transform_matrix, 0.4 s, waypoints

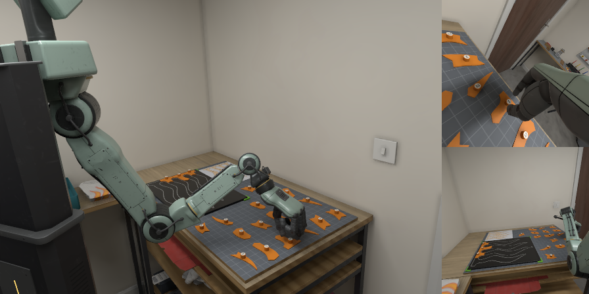R 350 -524 52, 0 -3 -100, -20 -98 3, 14, tips 19 33 148, 20 80 150, 8 52 89, -13 48 79. Base. Camera -531 -688 628, 88 38 -29, 38 -92 -7
matrix: 0.979 -0.204 -0.004 0.350 -0.204 -0.979 -0.026 -0.524 0.002 0.026 -1.000 0.052; gripper: 0.014; thumb: 0.019 0.033 0.148; index: 0.020 0.080 0.150; middle: 0.008 0.052 0.089; ring: -0.013 0.048 0.079
base: 0.000 0.000 0.000

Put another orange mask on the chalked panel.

matrix: 0.979 -0.202 -0.003 0.354 -0.202 -0.979 -0.026 -0.525 0.002 0.026 -1.000 0.038; gripper: 0.009; thumb: 0.019 0.037 0.148; index: 0.020 0.077 0.150; middle: 0.008 0.053 0.089
